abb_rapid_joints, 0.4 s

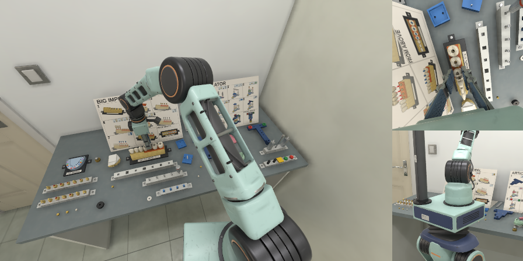R joints -26 54 21 78 -21 52 -54, 496 370 96, 0 0 -100, -96 -27 0, 25. Torso joints 407. Base. Camera -1 133 741, 67 -2 -74, -3 -100 0
MoveAbsJ [-26.0,54.1,20.6,77.7,-21.4,52.2,-53.8], vmax, fine, tool0;
g_MoveTo 24.6;
Set_torso [406.7];
Set_base [0.0,0.0,0.0];

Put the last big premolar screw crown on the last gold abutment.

MoveAbsJ [-26.2,55.6,20.2,77.7,-21.9,50.6,-53.6], vmax, fine, tool0;
g_MoveTo 0.0;
Set_base [0.0,0.1,0.0];
